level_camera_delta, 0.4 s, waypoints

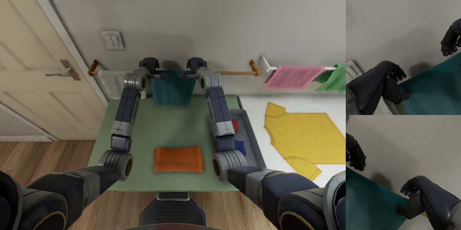R 85 476 606, -21 83 52, 0 -53 85, 38, tips 14 19 124, 21 72 125, 4 72 126, -12 72 122, -27 74 109. L -84 475 606, 21 83 52, 0 53 -85, 36, tips 14 -20 124, 21 -72 125, 4 -72 125, -12 -72 122, -27 -74 109. Base. Head 0 55. Camera 1559, 0 82 57, 100 0 0

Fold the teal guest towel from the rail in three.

R500512500482500500499t500502500i500501500m500501500r500501500l500501500 L500512501483500501501t501500501i500499500m500499500r500499500l500498500 B500500500
